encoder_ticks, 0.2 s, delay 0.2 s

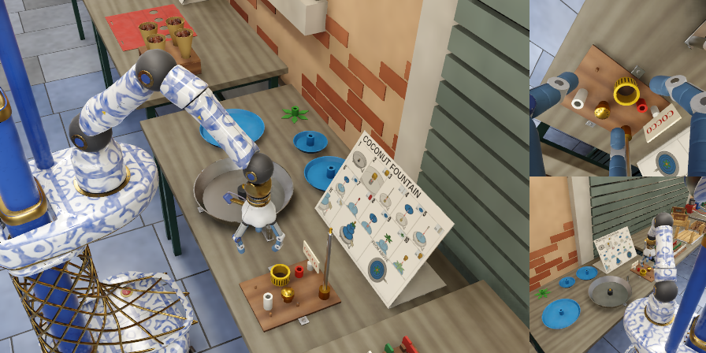R joints 54 38 -4 95 3 46 -59, 333 -415 895, 0 0 -100, 100 0 0, 80, tips 0 -53 147, 39 23 147, -40 23 147. Torso joints 541. Base. Camera -209 -1320 2046, 40 64 -66, 85 -53 0
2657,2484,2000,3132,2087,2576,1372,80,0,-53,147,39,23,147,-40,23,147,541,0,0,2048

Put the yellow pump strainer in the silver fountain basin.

2633,2587,1982,3012,2110,2588,1465,51,0,-38,145,22,13,143,-22,13,143,541,0,0,2048
